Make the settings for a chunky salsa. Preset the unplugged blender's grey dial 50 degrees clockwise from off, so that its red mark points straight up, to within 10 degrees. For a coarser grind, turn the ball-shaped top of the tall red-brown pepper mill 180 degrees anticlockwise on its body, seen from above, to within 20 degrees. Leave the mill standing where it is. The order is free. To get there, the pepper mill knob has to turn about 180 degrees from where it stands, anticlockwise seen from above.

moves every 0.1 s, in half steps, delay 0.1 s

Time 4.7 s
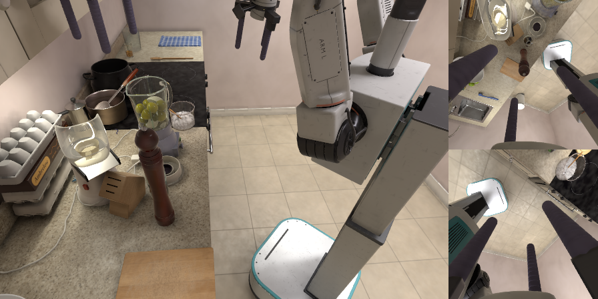C542 R525583449490599511404488525091e616520493 L441551386500600500566500575116e537513381

R458560487499562516500e470498466
R458560487497562517492e469500464
R459560489497562517500e468498458
R459560489496562520492e467500456
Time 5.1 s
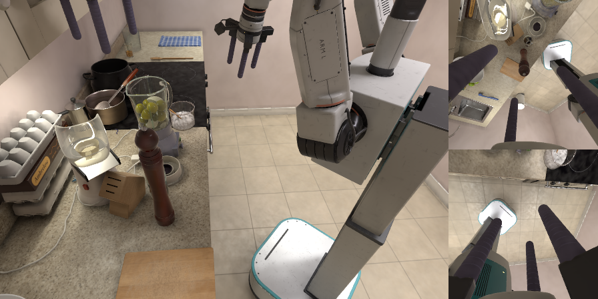C542 R515597446486598516428479566075e609519484 L441551386500600500566500575116e537513381

R457562490496562520500e466502450
R457562490494562521500e464506449
R457560490493562521492e460510455
R458562492493562521500
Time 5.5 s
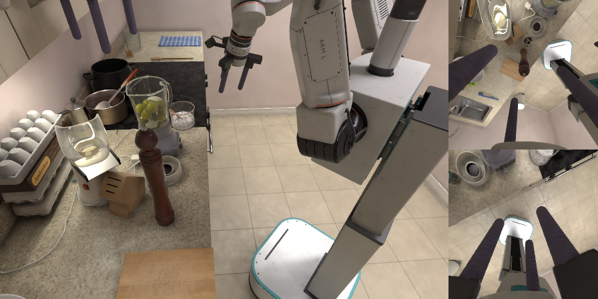C542 R505611444481596521470474592059e601520473 L441551386500600500566500575116e537513381

R466552494494552519500
R485526496496528511500e470520503
Re477522536
Re479522544
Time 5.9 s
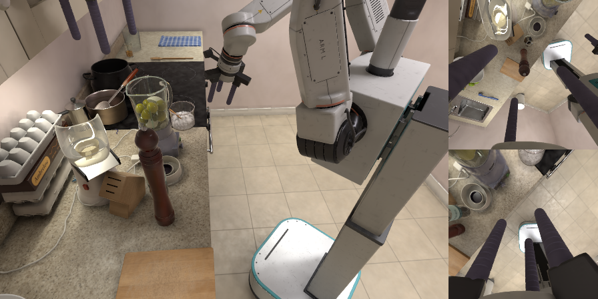C542 R500618443479595524496475597059e595524473 L441552386500600500566500575116e537513381

Re478524542
Re477528540
R502500499e478530537
Re477530536
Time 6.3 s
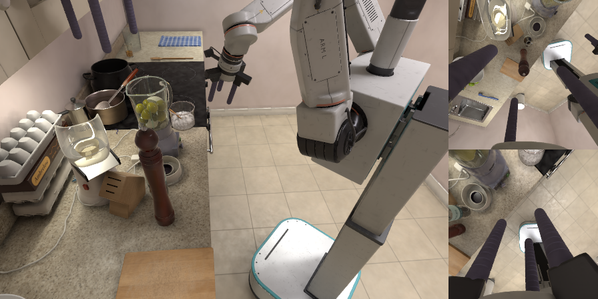C542 R500618443478595523496475597059e591529482 L441551386500600500566500575116e537513381

Re477530536
Re477532536
R500506500499508503491e473540531
R481532498497530512500e461544512
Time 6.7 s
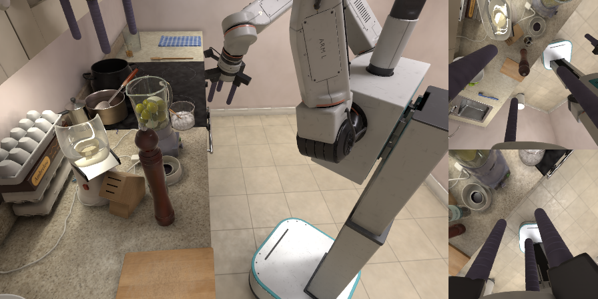C542 R500619443478595524498476597059e587536490 L441551386500600500566500575116e537513381

R463556493494552519485e452544492
R456566492491560522500e444558494
R455568495490562525500e441578507
R457568499489562528500e447574501
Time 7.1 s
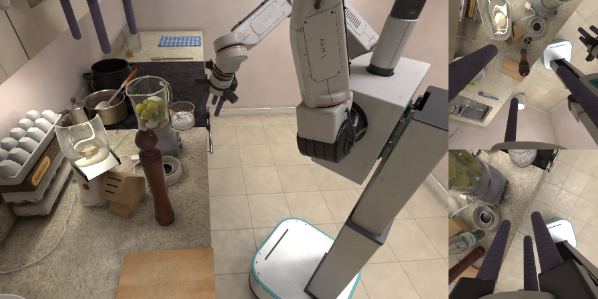C542 R490633441474592528542484589044e575549490 L441552385500600500566500575116e537513381

R460566500487562529500e456560488
R461568501488562530500
R459570502486562531500
R457572503485562532500
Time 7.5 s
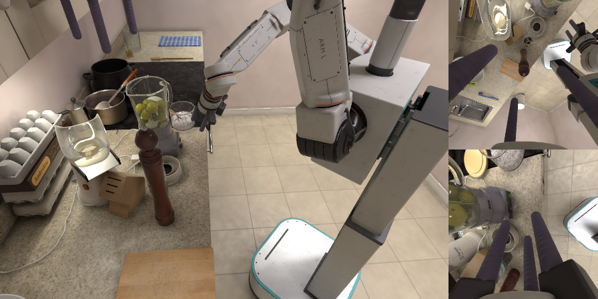C542 R480649442469589533580505559044e566561487 L441551386500600500566500575116e537513381

R458572509485562532500
R464566513487550529500
R471558514489536523500
R479548517493522512500
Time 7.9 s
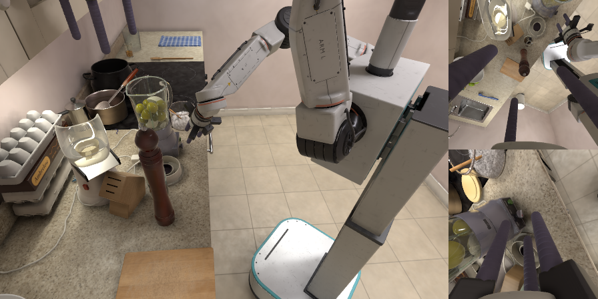C542 R471664444465586537593527524044e560574484 L441552386500600500566500575116e537513381

R485538514
R492520511
hold
R504498500501500502500
